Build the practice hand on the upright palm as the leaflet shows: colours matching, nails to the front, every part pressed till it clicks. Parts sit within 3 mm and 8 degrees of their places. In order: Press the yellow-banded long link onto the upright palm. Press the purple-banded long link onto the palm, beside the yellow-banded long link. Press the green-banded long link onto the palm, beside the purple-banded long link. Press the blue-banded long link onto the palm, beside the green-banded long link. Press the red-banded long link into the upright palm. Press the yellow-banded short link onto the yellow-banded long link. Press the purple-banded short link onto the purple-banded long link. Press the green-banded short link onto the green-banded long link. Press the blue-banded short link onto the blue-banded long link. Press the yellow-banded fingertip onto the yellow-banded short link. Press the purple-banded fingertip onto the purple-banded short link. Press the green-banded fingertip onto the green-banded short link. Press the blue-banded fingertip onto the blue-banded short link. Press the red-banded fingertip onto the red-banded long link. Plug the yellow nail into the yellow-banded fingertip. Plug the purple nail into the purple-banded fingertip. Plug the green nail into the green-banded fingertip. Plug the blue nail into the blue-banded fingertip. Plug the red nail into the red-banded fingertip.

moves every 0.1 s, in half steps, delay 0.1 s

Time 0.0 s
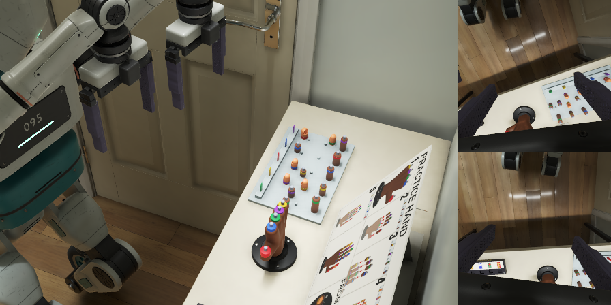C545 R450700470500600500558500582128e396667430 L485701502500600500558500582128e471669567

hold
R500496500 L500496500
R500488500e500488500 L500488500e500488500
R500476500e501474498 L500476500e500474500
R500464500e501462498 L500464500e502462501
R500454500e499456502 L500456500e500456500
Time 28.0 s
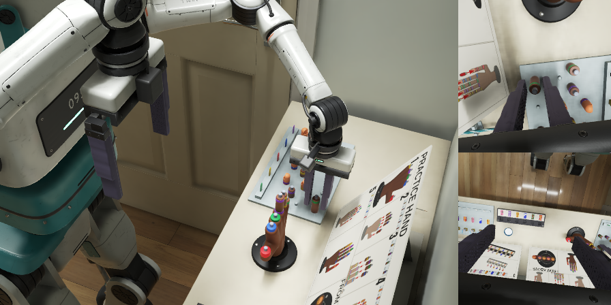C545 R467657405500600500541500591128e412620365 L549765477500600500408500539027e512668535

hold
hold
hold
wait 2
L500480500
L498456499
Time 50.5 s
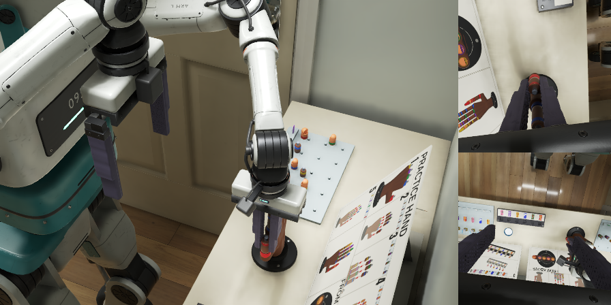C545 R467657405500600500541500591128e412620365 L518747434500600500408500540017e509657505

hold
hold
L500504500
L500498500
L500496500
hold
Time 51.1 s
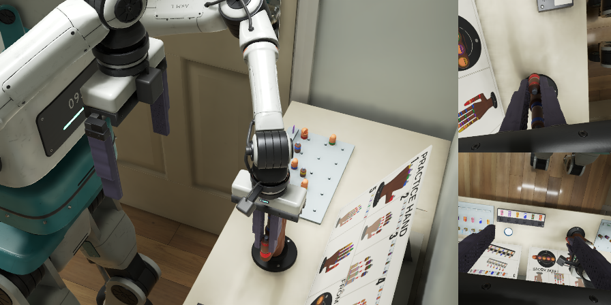C545 R468657405500600500541500591128e412620365 L518747434500600500408500540017e509657505

hold
L500498500500500500514
L500500500500500500509
hold
hold
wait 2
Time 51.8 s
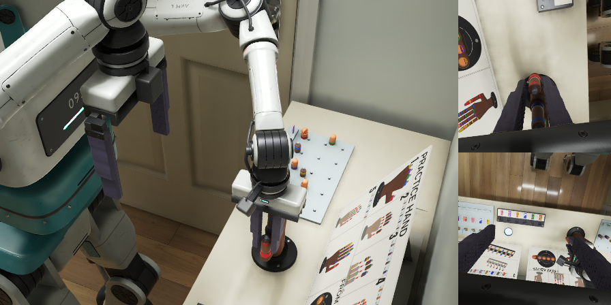C545 R467657405500600500541500591128e412620365 L518747434500600500408500540026e509657505

hold
L500478500e496484503
L500452500e493470505
L500426500e491462509
L500412500e488458509
L501412503500498500500
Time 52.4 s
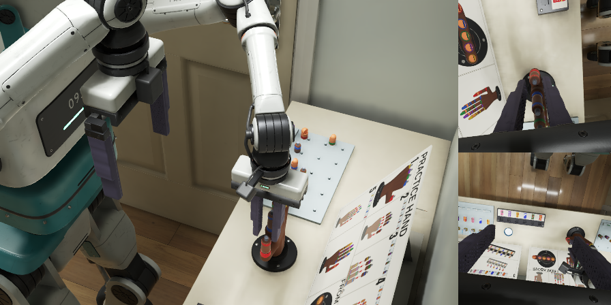C545 R467657405500600500541500591128e412620365 L518735434500600500408500540026e507652506

L503426511
L512452529500496500500
L520476552502492501500
L528492574502490501500
L534500589500490500500
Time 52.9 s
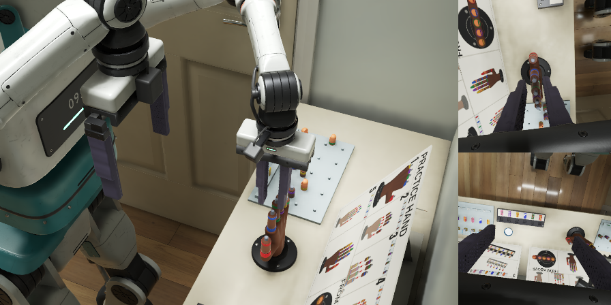C545 R467657405500600500541500591128e412620365 L521721442501600500407500536026e506644513

L537506597499490502500
L537512597502490501500e498504580
L537526592502488501500
L534540589500488500500
L532552585500488500500
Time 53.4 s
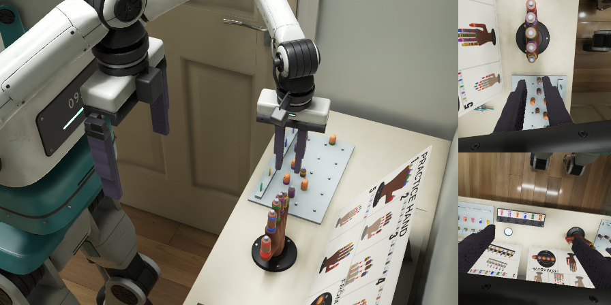C545 R467657405500600500541500591128e412620365 L532726470500600499403500525026e506647540

L531558582502486501500
L531562578502486501500
L531562578500488500500e491526547
L530562580501490498500
L529562577501490498500
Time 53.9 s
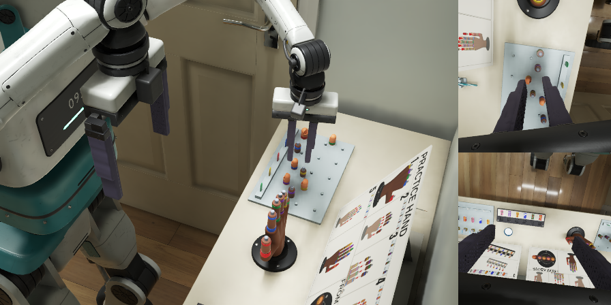C545 R467657405500600500541500591128e412620365 L540743492500600500401500513026e504656555

L525568568500490500500e494550537
L523568555500492500500
L513558534501494498500
L506544514501496498500
L503524504
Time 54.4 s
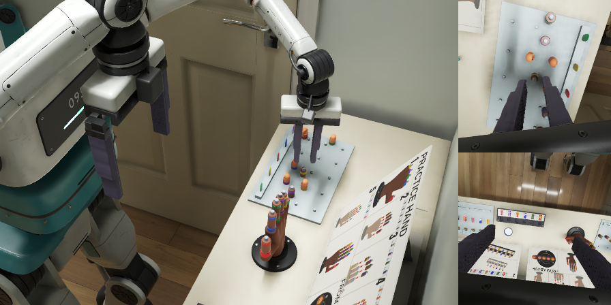C545 R468657405500600500541500591128e412620365 L545758504500600500400500507026e503664561

L500506500500498500500
hold
hold
L500500500
hold
L500510500
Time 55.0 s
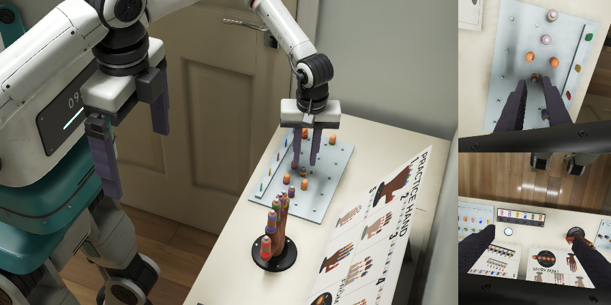C545 R467657405500600500541500591128e412620365 L545760505500600500400500506026e503665561

L500528500
L500540500
L500542500
L502532501
L500518500
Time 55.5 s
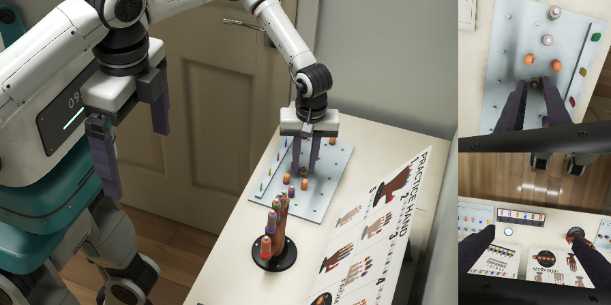C545 R468657405500600500541500591128e412620365 L545767505500600500400500505026e504668559

L501506498
hold
L500500500
L500500500500500500473
hold
hold
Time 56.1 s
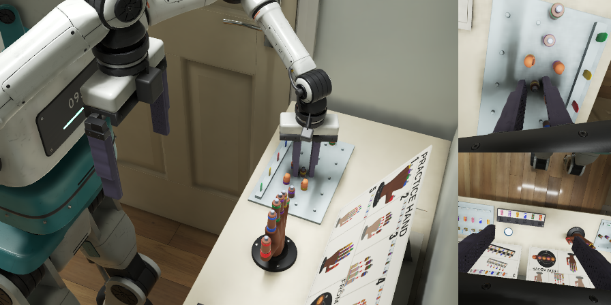C545 R467657405500600500541500591128e412620365 L545770505500600500400500506026e504669559

hold
hold
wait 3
L500482500
L498462499
L496440491500502500500
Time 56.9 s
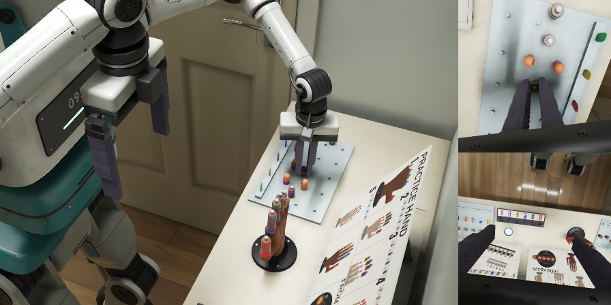C545 R468657405500600500541500591128e412620365 L545768505500600500400500506013e504669559

L494426481500506500500
L485426460500510500500e503468486
L477434438500514500500e510464469
L473440427502516501500
L473440424502518501500
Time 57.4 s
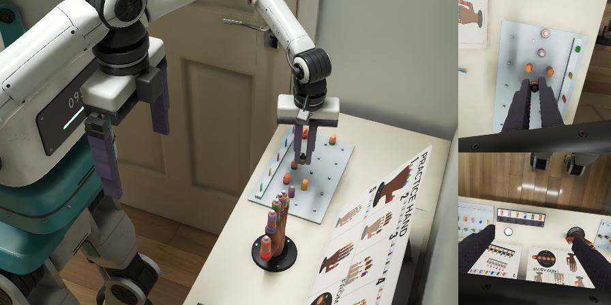C545 R467657405500600500541500591128e412620365 L542750496501600500401501513013e504661557

L471442423500520500500
L472442421499520502500
L472442421499518502500
L474442422500518500500e506468442
L473454424500516500500e504470438
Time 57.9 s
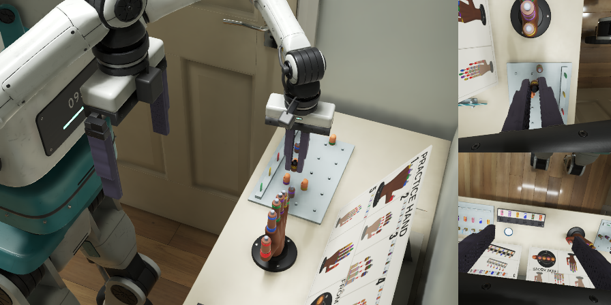C545 R468657405500600500541500591128e412620365 L534733473500600500405500532013e508652540

L473470424500512500500
L479488439500508500500
L484500457
L491504479
L498502495
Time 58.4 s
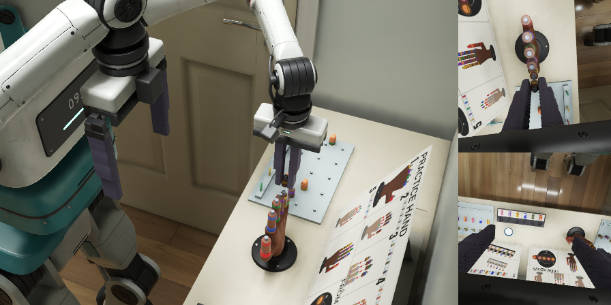C545 R467657405500600500541500591128e412620365 L528727457500600501408500539013e509649529

hold
hold
L500508500
L500516500
L500516500
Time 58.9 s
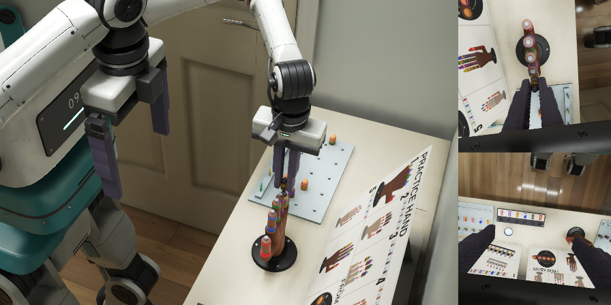C545 R467657405500600500541500591128e412620365 L528728457500600501408500539013e509650528

L500512500
L500512500498500499500
L500512500
L500510500
L500510500
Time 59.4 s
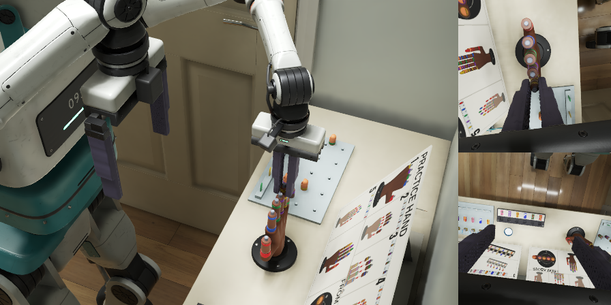C545 R467657405500600500541500591128e412620365 L528732457500600500408500539013e509651528

L500510500
hold
hold
L500504500
L500498500
hold
